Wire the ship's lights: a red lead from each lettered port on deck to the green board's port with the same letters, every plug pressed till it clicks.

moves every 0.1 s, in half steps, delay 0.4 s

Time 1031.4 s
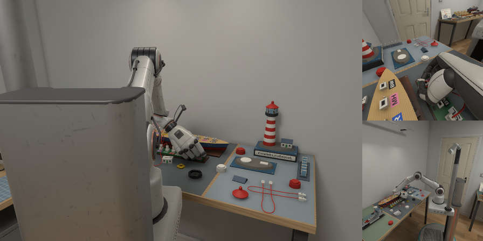C517 R522629531558579520532500405000t525553654i526578656m509563592r486560582l470558575e469513470

Rt501514494i502487493m500499502r500500501l501499501
Rt502522488i504479487
Rt503525486i505476485m500500501
Rm500501499r500500499l500501499
Rm500501498r500501498
R500500496
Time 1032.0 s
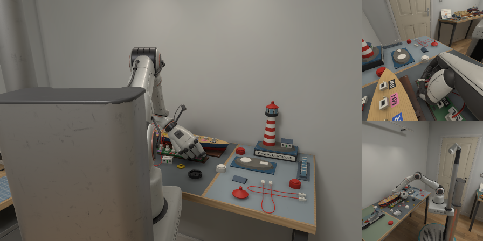C517 R522629531558579520532500405000t525554654i526578656m509563591r486561581l469559573e469513470

R500498496
R500494498
R500486498m500500499
R500476498t502521489i504480488m500501498r500501498l500500499
R500466498502500500500t502517492i503484491m500501497r499501497l500501498
R498456500504500500500t501512494i502488493
R495438508502490502500i502488494m500500499r500500499l501500500
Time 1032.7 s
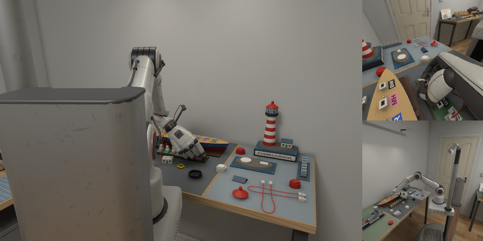C517 R522628530558579519532500405000t525554654i527578656m509564590r486561580l469560572e469512470

R489422519494476504500m500500501r500500501
R486418525484462505500t502514494i503487493m500499502l501499501
R484424531474450506500t502516492i503484491
R483436533466444505500t503519490i504482489
R483448535464446501500t503521488i502479486l501500501
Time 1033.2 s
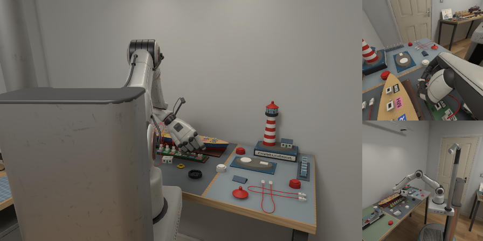C517 R522618532557579523535502406000t525554654i526578656m509565586r485562577l468560571e468505465

R483460535464446499500t503524487i503477485
R483464535462446497500t504525485i505476484
R483470535460448495500
R481474538459450493500
R481480536459450491500
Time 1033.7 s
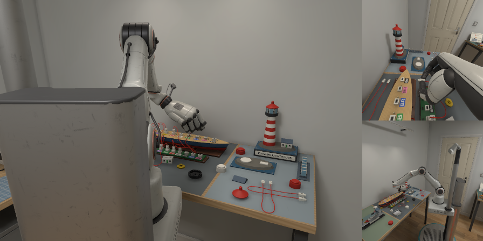C517 R516599541540588524574484434000t525554654i526578657m509564588r486562579l468560572e465494456

R481484536457450489500
R481490536457454487500
R479494538457454485500
R477500536457454483500
R479504536454456481500
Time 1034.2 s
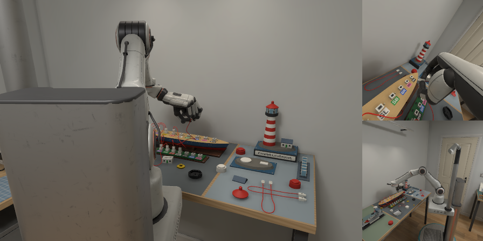C517 R511592551535593505593465488000t525554654i527578657m509564588r485562579l468560572e463493455

R479510536454458479500
R477516536452458480500
R475524536452460478500
R475534536454462477500
R478548532458468479500
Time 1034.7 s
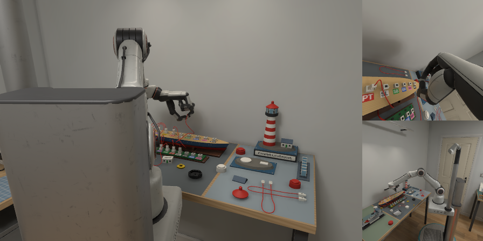C517 R506591560550585483581461544000t525554654i527578657m509564588r485562579l468560572e459499460

R482560527465474483500
R487560519479482490500
R495548508492492497500
R500530500498498500500
Rt504525486
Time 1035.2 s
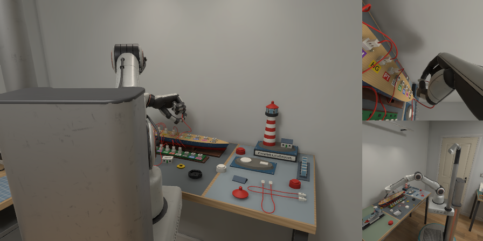C517 R500597570573561471551478583000t525554654i527578657m509564588r485562579l468560572e454512469

Rt504521489i504480488m500501499l500500499
Rt503517492i503484491m500501498r500501498l500501498
Rt502513494i502488493
Rt502512494i502489494r500500499l501500500
Rm500500501r500500501
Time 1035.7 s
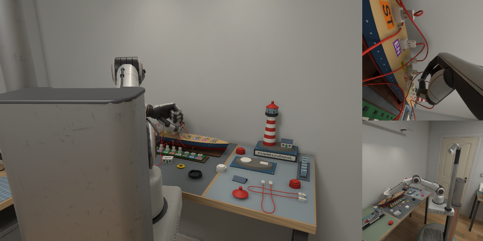C517 R499608573579554470544485589000t525554654i527578657m509564588r485562579l468560572e452520473

R504498498
hold
hold
Rm500499501r500499501l501499501
hold
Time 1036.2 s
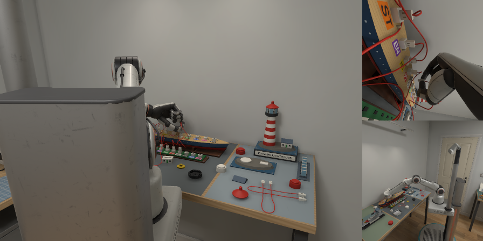C517 R499608573579554470544485589000t525554654i526578657m509565587r486562578l468560571e452520473

R502500498
R502508498500500504500
R502516498501500508500
R502516496501502508500
R502512496500502506500
R502508498
R504504500
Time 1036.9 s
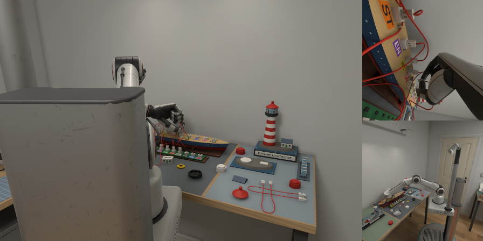C517 R499609573578556470544486589000t525554654i526578657m509564588r486561579l469559572e453520473

R500502498
R498502498t503514494i503487493
R502502498t503517492i503484491
Rt504519490i504482489
Rt504521488i503479487
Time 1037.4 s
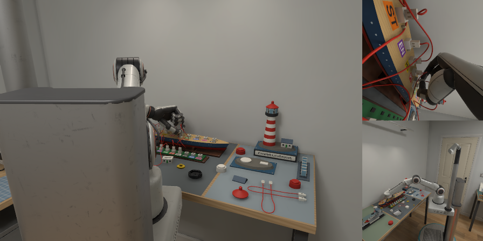C517 R499612573575559470545487588000t524554654i526578657m509564588r486561579l469559572e453521473

R502504498t505524486i505477485
Rt505525485i505476484
hold
hold
hold
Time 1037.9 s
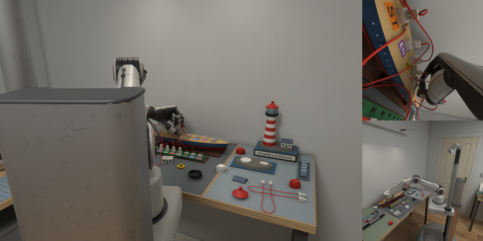C517 R499613573575559470545487588000t524554654i526578657m509564588r486561579l469559572e453521473

R500506498
R500508498
R500510498
R500510498
R500512496
hold
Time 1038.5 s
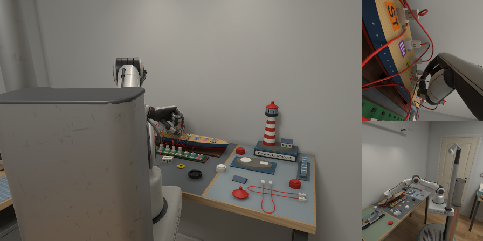C517 R499613573575559470545487588000t524554654i527578657m509564588r486561579l469559572e453521473

hold
R502512496
hold
R502514496
R502516496
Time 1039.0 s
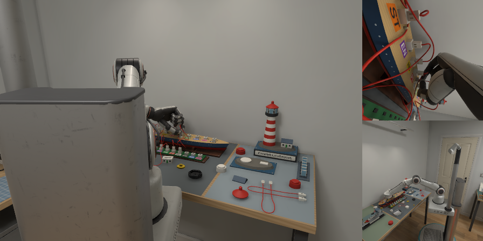C517 R499613573575559470545487588000t523554654i527578657m509564588r486561579l469559572e453521474

R502518496
hold
Rt505525486
hold
hold
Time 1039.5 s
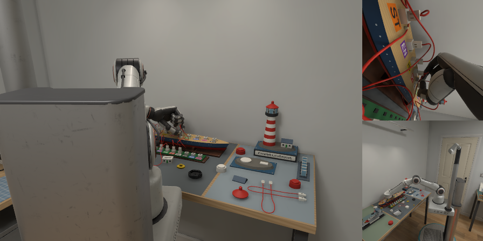C517 R499614573575559470545487588000t523554654i527578657m509564588r486561579l469559572e453522474

R504516494
R503516492
hold
R503518492
R503520492
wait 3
R504510494t503513494i502486492
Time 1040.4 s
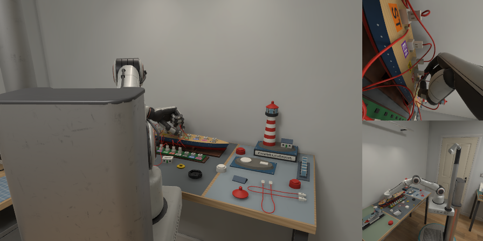C517 R499614573575559471545487588000t522555653i526578657m509564588r486561579l469559572e453522474

R502502496t501500500i500499500
R502500496t500499500i500501500
Rt500498500i500502500
Rt500498500i500502500
R504498496500498500500t500497500i500502500
R504488496499498508500t501494500i499506499m500498506r500497504l501498505
R504478498497498518500t502495501m500497510r500496505l500498504
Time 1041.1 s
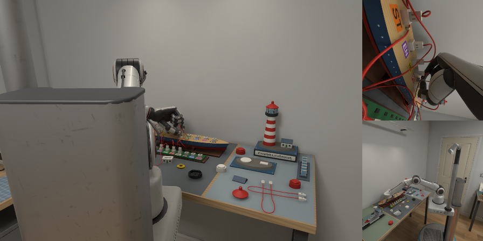C517 R498614573575559470545487588000t521553654i526580657m509564588r486561579l469559572e453522474

R506472500498498522500t502498501m500499512r500499507l501498508
R506474498500498520500t502500501m500500509r500499505l501499505
R504484496501498512500i500499500m500500503l501500503
Rm500500503r500500503l500500502
R500500498500500502500m500501503r500500503l500500502
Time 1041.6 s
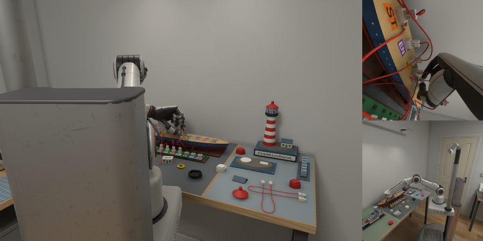C517 R499613572572563470545491589005t522547654i525586656m509561594r486558583l469557576e455518472

Rm500501503r500500503l500500502
R502498498r500500503l501500502
Rt500503500i500497500r500500503l501499502
R502498500t500505500i500495500
R500498502i501495500
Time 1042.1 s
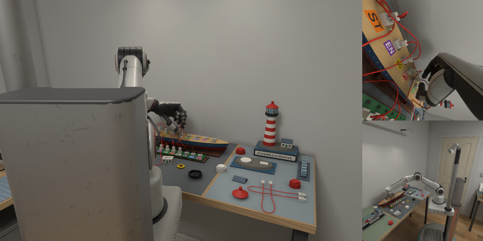C517 R499610572566569471544496590006t524547655i525587656m509561604r486558590l469556582e457512469

Rt500503500i501495500
R500498498t500503500i501495500
Rt500503500i500495500
Rt500504500i500495500
R502502498t500504500i500495500
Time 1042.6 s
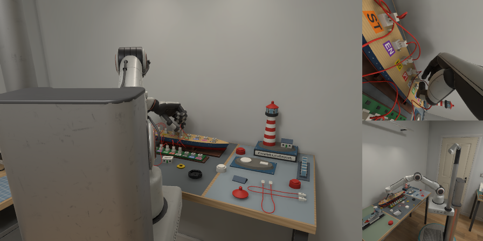C517 R499610573566570471544496590000t524552655i526582657m509562605r486557594l470555584e457512470

R502504498t500500499i500499499
R502506498t502508496i502492495m500500498r500500498l500501499
R502508498t502515492i503485491m500499495r500500496l501500496
R502510496t503520489i504480488r500500496l501501496
R502514496m500500495r500500496l501501496
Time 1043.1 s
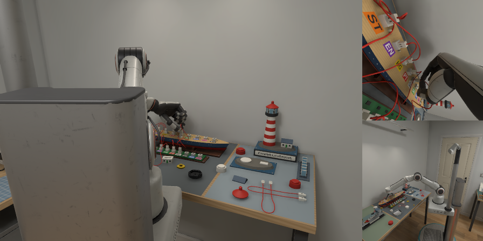C517 R499610573566570471544496590000t524555656i526577658m509562605r486557594l470555584e457513470

R502516494m500500495r500500496l501501496
R502518494m500500496r499500496
Rt505519490m500500496r499501496l500501497
Rm500500496r500501496l500501497
Rm500500496r500501496l500501497
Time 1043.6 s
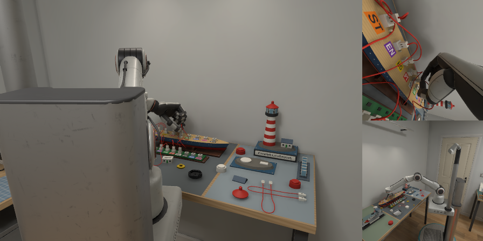C517 R499611573566570471544495590000t522555655i526577658m509561600r486557589l470556580e457513470

Rm500501496r500501497l500501497
hold
R501514492m500502498r499502498l500501499
R501510490
hold
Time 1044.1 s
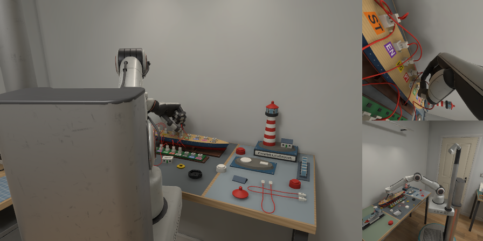C517 R499611573566570472544495590000t522555654i526577658m510561592r486558582l470558575e457513470

R501510490
R501512488
R501514488
hold
hold
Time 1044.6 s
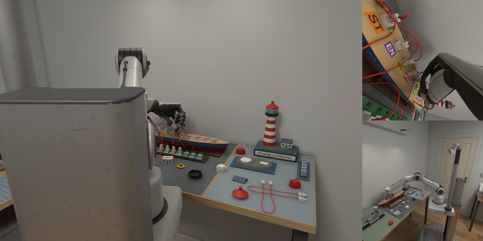C517 R499611573566570472544495590000t522556655i526577658m510564589r486560580l469559573e457513470

hold
R503514488
hold
R501514488
R501516488
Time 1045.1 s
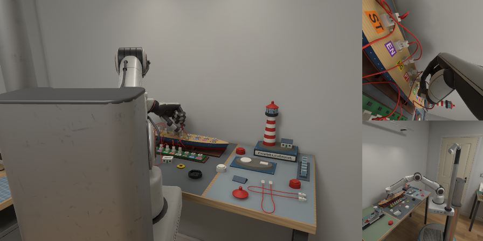C517 R499611573566570472544495590000t523556655i526577657m510564589r486560580l469559573e457513470

R501518490
hold
hold
hold
R501520492
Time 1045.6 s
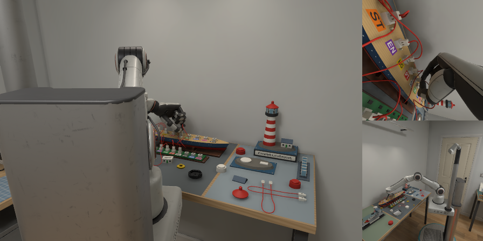C517 R499611572566570472544495590000t523555655i526577657m510564589r486560580l469559573e457512469

R501522492
R501522492
hold
hold
R499518492
hold
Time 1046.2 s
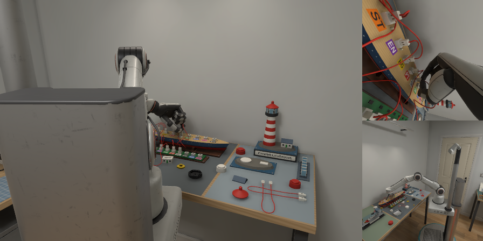C517 R499612572566570472544495590000t522555655i526577657m510564589r485560580l469559573e457512469

R500518494
hold
hold
R500518494
hold
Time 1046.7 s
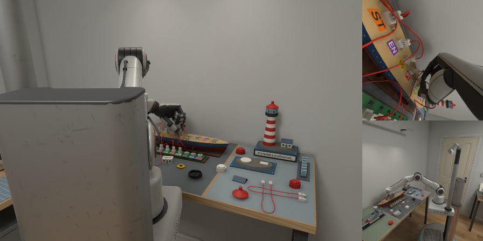C517 R499612572566570472544495590000t522555655i526577657m510564589r485560580l469559573e457513470

hold
R500518494
R500518496
hold
R500518496
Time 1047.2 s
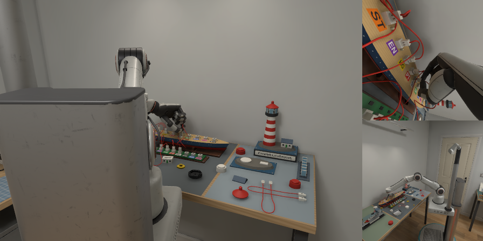C517 R499612572565570472544495590000t522555655i526577657m510564589r486560580l469559573e457513470

hold
hold
R500508496t505517491i503483490m500500501r500501500
R500502496t504507495i501493494m500497505r500498503l501498505
R500500496t502496499i499505498m499498512r500498509l502496507
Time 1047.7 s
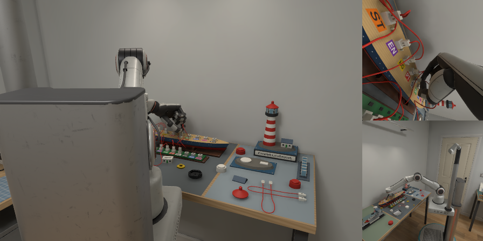C517 R499612572565570472544495590000t521555655i526577657m510564589r486560580l469559573e457513470

R498500498t502492500i498509499m499501511r500498507l501498506
R496494498t502491501i498510501m499501509r500499504l500499503
R496488498i499505501m500499505r500500503l500500502
R496474500502500500500t500498500m500500503r500500503l500500502
R492458501504500500500i500499500m500500502r500500503l501500502
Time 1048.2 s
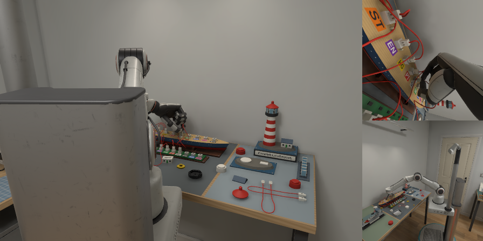C517 R499612572565570471544496590000t523555654i526578655m509561595r486558584l469557577e457513470

R486438503508498501500t500501500r500500503l501500502
R478424506510496501500r500500503l501500502
R463418513508498501500l500500502
R449432520504500500500
R436476531498502498500
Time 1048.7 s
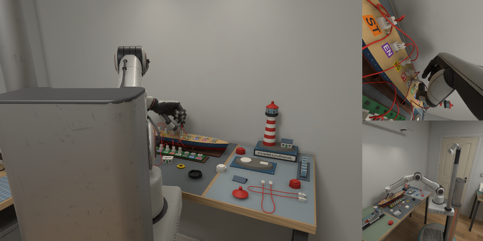C517 R498607573566570472544494590007t524546655i525587657m509562605r486557591l469556582e457511468

R427526536490504499500
R432556531488504499500
R448562524492504499500
R469552514496502500500
R485542507498500500500
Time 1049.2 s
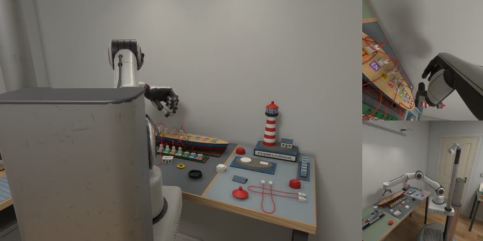C517 R486590579566572477543490590006t525547655i525587657m509561606r486557594l469556584e452508466

R496522502
hold
hold
R512514493
R521530488
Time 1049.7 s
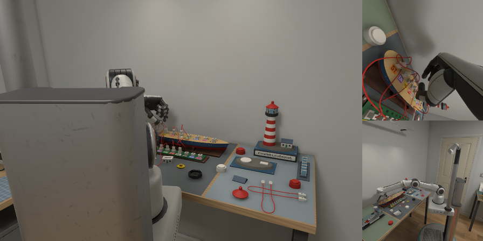C517 R473604585565569469546496589006t525547655i525587657m509561606r486557594l469556584e445532476

R525528488
R519514490
R512502495
hold
R502498498
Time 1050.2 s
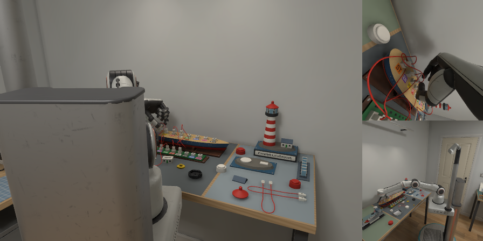C517 R475609584565569470545496589006t525547655i525587657m509561606r486557594l469556584e446531476

hold
Rt500502500i500497500
Rt500505500i500495500
R502496496
Rt500504500i501495500
Rt500503500i501495500
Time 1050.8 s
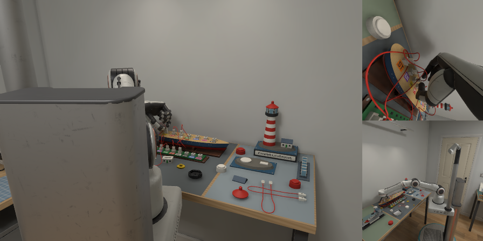C517 R477611583565569470545496589006t525547655i525587657m509561606r486557594l469556584e447530475

Ri501495500
Rt500503500i500495500
Rt500504500i500495500
Rt500504500i500500499
Rt500500499i500498499
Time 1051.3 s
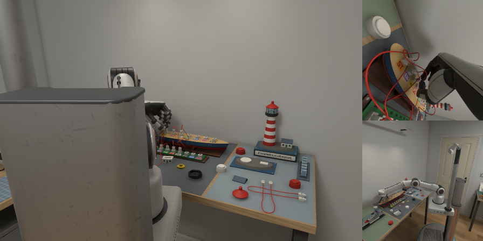C517 R477611583565569470545496589000t525553655i526579657m509562606r486557594l469556584e447529475

Rt501507496i502491495m500500498r500500498l501500499
Rt502513493i503484492m500499495r500500496l501501496
R502500498t503519489i504480488r500500496
R502504498m500500495r500500496l501501496
R502506498m500500495r500500496l501501497
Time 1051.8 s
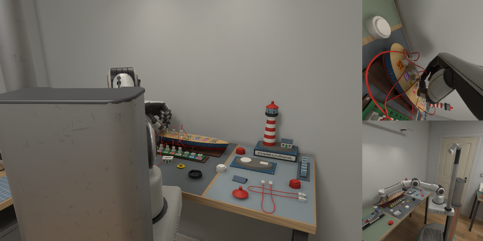C517 R477611583565569470545496589000t524556655i526578658m509562606r486557594l469556584e447529475

R502506498m500500496r500501496l501501497
R504508496m500500496r500501496l500501497
Rm500500496r500501496l500501497
R502510496m500500496r500501496l500501497
R502512496t503519490m500501496r499501496l500501497
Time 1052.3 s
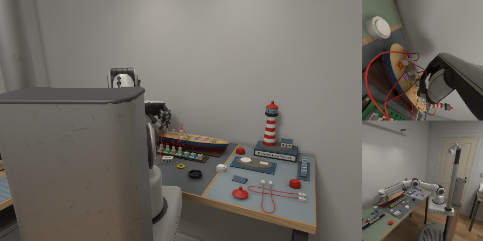C517 R477611583565569470545496589000t524556655i526577658m509561598r486558587l470557578e447530475

R502512494498500500500
Rm500502498r499502498l500500498
hold
hold
hold
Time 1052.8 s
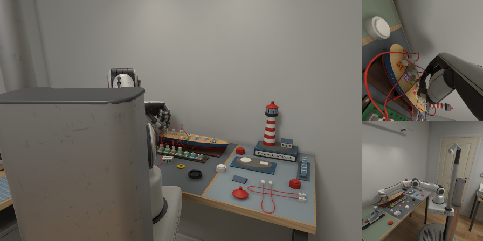C517 R477611583565570470545495589000t524556655i526577658m509562591r486559581l469559573e447530476

R501514492
hold
R501516490
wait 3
R502508494t504516491i504482489r500500501l500500501
R502502496t502507495i502492493m500501504r500499502l501500504
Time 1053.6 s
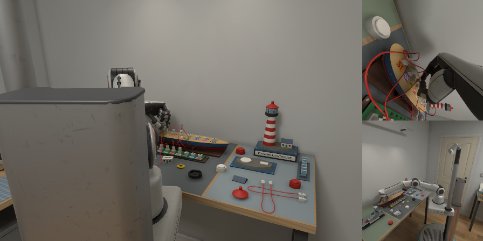C517 R477611583565570471545495589000t523556655i526578658m509563590r485560580l469559572e447530475

R502500496t501497499i500503498m500496509r500497509l501497510
R502498496t501493500i499507499m500499508r500497512l501498506
R500492496t501492501i499508500m500500505l500499503
R498486498t500495501i499505500m500500503r500500505l500500502
R496470498502500500500i500501500m500500503
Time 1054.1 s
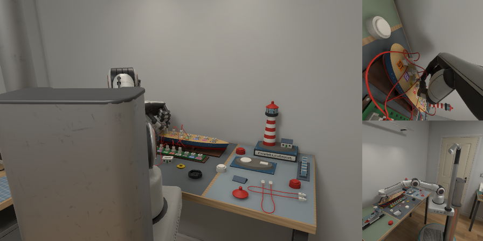C517 R477611583565570470545496589000t523556655i526577658m509564591r486560581l469559573e447530475

R496452498504500502500m500500503l501500502
R494428494508500503500m500500503l501500502
R493416487510504505500m499500503
R490414475521518512500m499500503l501499502
R491430463532532522500
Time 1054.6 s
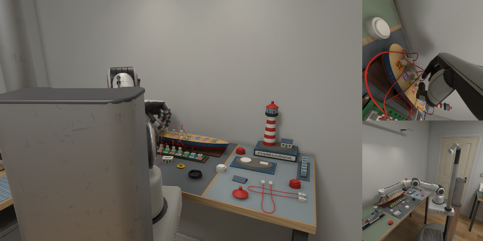C517 R477608583566569470545496589004t524548655i525585656m509561601r486557593l469557582e447528475

R492462454536542525500
R494494452534550525500
R494512452532554524500
R496516452532556522500
R494518450532556520500
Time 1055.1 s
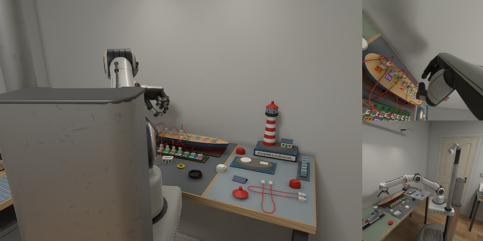C517 R473589579555580476556485581004t524548655i525585657m509561605r486557594l470556584e448511467

R494520450529556518500
R492522450529558514500
R492524452529560512500
R490528453527560508500
R488530451527562506500
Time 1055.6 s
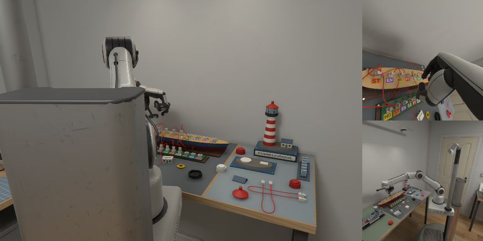C517 R469591567526596486591481538004t524548655i525585657m509561605r486557594l470556584e449504462

R486532451526562502500
R486534453524560500500
R486538453524562498500
R486540453522564496500
R484542453521564492500
